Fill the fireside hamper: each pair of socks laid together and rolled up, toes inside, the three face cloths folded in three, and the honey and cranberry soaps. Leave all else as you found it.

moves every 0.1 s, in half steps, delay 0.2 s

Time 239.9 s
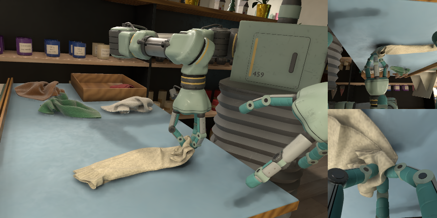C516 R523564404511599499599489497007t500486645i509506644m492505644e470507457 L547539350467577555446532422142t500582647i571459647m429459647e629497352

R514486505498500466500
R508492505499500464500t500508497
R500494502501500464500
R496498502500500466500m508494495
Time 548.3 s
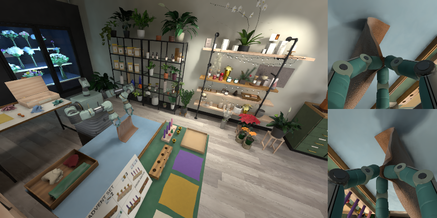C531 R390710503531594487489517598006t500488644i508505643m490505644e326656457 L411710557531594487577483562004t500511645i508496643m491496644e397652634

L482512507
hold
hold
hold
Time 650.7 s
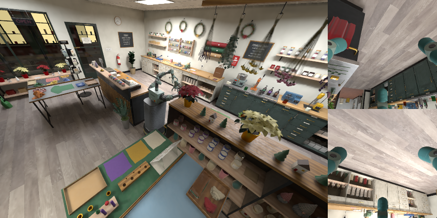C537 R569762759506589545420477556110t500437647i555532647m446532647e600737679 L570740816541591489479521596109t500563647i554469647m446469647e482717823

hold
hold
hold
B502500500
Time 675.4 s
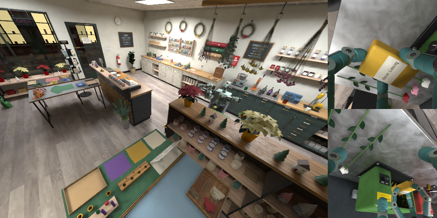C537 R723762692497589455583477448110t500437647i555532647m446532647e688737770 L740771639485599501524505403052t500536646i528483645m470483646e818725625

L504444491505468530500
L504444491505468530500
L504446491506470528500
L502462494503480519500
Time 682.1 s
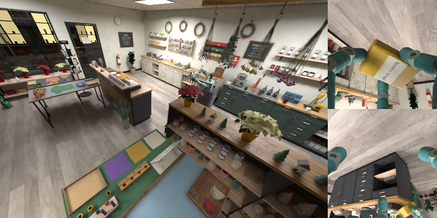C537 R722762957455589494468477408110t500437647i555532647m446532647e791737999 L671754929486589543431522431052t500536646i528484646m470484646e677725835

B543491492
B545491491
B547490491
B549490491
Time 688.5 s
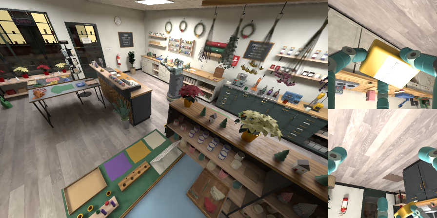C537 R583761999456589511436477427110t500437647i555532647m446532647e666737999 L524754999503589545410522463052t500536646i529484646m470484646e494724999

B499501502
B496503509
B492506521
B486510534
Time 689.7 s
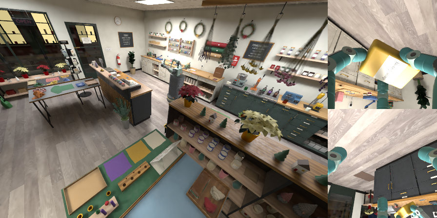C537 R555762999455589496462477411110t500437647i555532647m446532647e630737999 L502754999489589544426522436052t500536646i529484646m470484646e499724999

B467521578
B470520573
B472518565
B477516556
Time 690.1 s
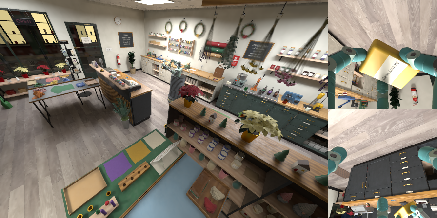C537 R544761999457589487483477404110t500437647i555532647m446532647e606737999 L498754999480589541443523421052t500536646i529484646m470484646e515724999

B481513545
Lt499485495i488508496 B486510534
B491506521
hold
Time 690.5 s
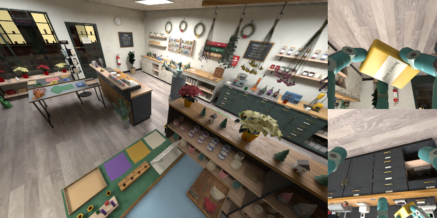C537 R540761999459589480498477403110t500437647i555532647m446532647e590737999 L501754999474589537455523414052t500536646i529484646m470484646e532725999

hold
hold
hold
hold
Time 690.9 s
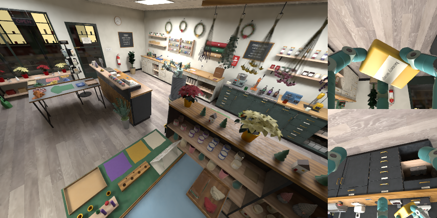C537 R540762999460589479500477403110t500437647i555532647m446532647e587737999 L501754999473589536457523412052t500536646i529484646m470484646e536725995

hold
hold
hold
hold
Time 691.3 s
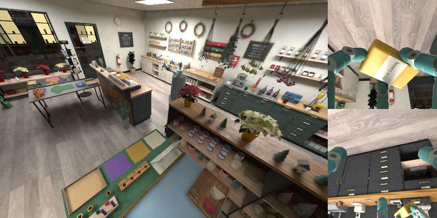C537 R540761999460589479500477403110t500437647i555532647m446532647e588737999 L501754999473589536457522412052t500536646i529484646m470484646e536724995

hold
B498501500
B496504501
B493507502
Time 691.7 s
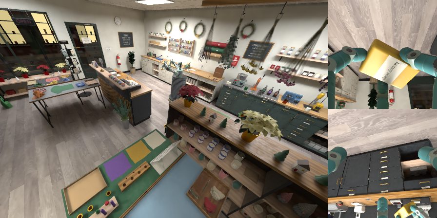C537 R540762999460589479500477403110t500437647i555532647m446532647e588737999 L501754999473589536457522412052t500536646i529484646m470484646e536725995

B490510503
B487513504
R504496495 B484516505
B481518506
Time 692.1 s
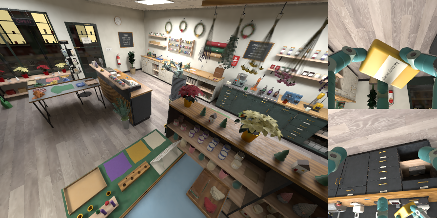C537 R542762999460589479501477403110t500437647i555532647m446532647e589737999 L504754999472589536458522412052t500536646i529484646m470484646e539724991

B478520506
B475523507
B473526508
B470528509
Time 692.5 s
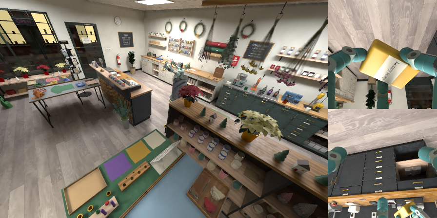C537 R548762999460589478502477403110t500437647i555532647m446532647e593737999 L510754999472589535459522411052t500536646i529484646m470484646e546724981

B468531510
B465533510
B463535511
B460537511
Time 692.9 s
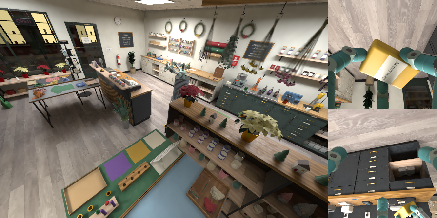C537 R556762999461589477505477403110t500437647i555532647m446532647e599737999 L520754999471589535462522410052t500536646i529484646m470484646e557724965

B458539512
B456541513
B454543514
B452545514
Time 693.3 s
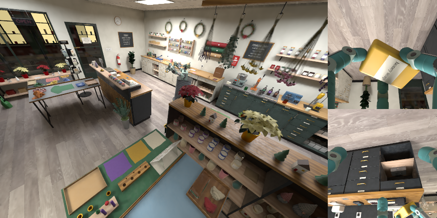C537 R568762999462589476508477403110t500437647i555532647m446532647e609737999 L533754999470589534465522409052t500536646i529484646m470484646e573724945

B451547514
B449548515
B447549515
B446550515
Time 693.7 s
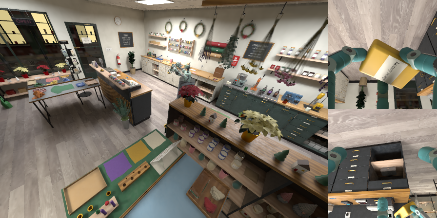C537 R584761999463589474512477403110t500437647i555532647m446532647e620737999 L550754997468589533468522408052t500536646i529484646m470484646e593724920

B445551516
B444552517
B443553517
B443554516
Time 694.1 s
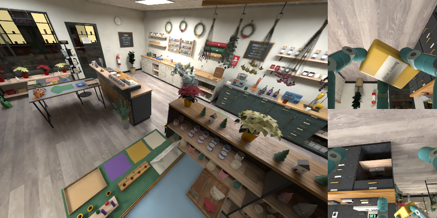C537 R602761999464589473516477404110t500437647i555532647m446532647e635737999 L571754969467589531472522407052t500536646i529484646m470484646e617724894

B442555517
B441555517
B440555517
B441555517
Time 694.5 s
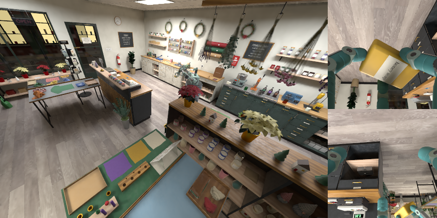C537 R623762990465589471521477405110t500437647i555532647m446532647e652737999 L594754939466589529477522405052t500536646i529484646m470484646e643724866

B441555517
B441555517
B441555517
B442554517
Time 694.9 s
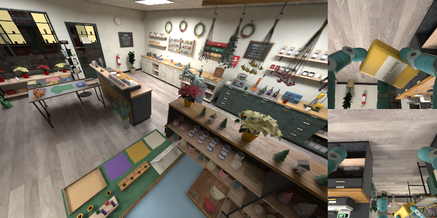C537 R643761966467589470525477406110t500437647i555532647m446532647e671737999 L617754913464589528481522404052t500536646i529484646m470484646e672724840

L504496500 B442553517
B443553517
B444552516
B446551515
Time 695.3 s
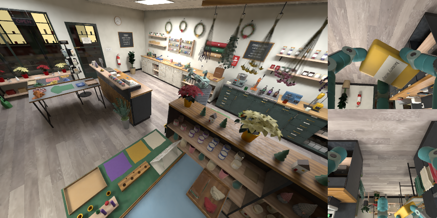C537 R670761936468589468530477407110t500437647i555532647m446532647e690737999 L646754882463589526486523404052t500536646i529484646m470484646e702725815

B447550515
B448549515
B449547515
B451546515
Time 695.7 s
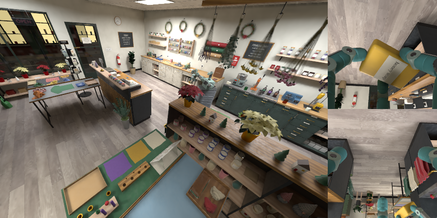C537 R693761913470589466534477409110t500437647i555532647m446532647e710737999 L672754858462589524491523403052t500536646i529484646m470484646e731725793

B453544514
B454543513
B456541512
B459539512
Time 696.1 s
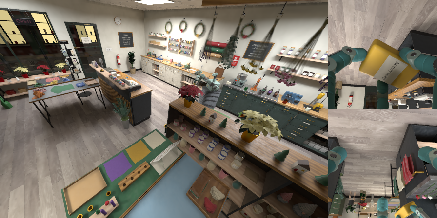C537 R715761892471589465538477410110t500437647i555532647m446532647e728737979 L696754837461589523495523403052t500536646i529484646m470484646e758725774

B461536511
B463534511
B466532510
B469530509
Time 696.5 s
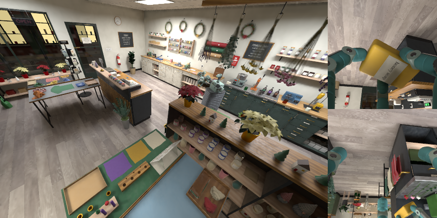C537 R734761876472589464541477412110t500437647i555532647m446532647e745737963 L717754820460589522498523403052t500536646i529484646m470484646e782725759

B471528508
B473525508
B476522507
B479520506
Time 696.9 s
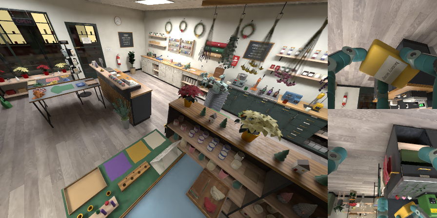C537 R749761864473589464543477413110t500437647i555532647m446532647e758737951 L733754807459589520500523403052t500536646i529484646m470484646e800725748

B482518505
B485515505
B488511504
B491509503
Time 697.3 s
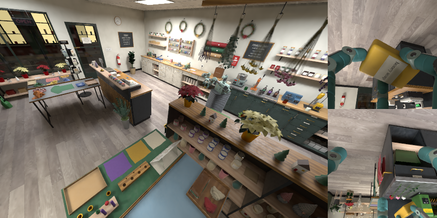C537 R759761857474589463544477413110t500437647i555532647m446532647e767737943 L744754800459589520502523403052t500536646i529484646m470484646e813725741

B493506502
hold
B498501500
B499503500
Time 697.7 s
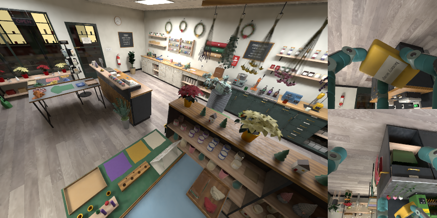C537 R763761853474589463545477414110t500437647i555532647m446532647e771737939 L749754796459589519503523403052t500536646i529484646m470484646e819725737

B497506500
B495510500
B492513500
B491517500
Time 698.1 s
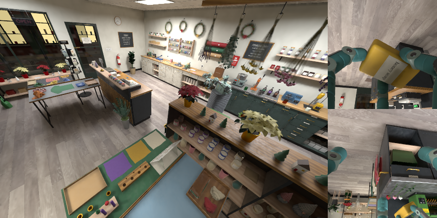C537 R763762853474589463545477414110t500437647i555532647m446532647e772737938 L749754796459589519503522403052t500536646i529484646m470484646e820725736

B489520500
B487523500
B485526500
B484529500
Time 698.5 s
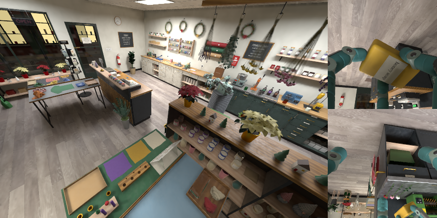C537 R770761847474589463545477414110t500437647i555532647m446532647e777737933 L756754789459589519503522403052t500536646i529484646m470484646e826724731

B483532500
B481535500
B479538500
B477541500
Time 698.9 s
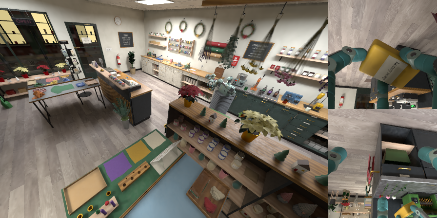C537 R779761837474589463545477414110t500437647i555532647m446532647e787737923 L765754780459589519503522403052t500536646i529484646m470484646e835724721

B476544500
B474547500
B473549500
B471551500
